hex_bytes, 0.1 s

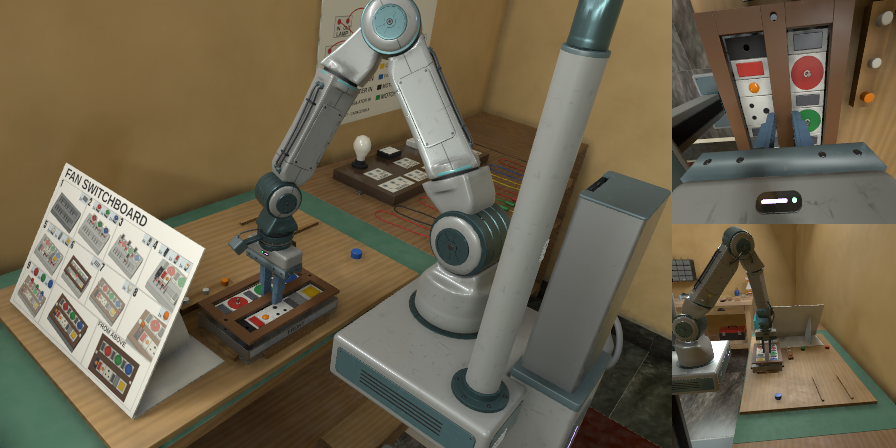R -61 681 919, -1 100 0, -75 0 67, 23. Base. Camera 1578, 5 48 87, 99 -10 0

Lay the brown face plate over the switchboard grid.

803801805800800800FFF800800800
